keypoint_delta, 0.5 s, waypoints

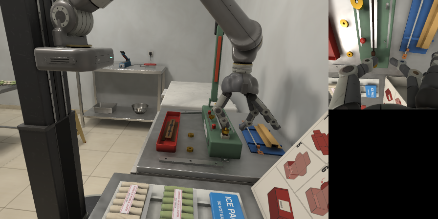R 248 261 649, 0 100 -1, 99 0 -11, 31, tips 0 -27 175, 30 124 157, 0 28 178, -30 125 157. Base. Camera 366, 1 32 95, 100 -3 0

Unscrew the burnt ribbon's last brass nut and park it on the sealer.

R464492485507503502514498492t500496501i500500501m500495499 B500500500
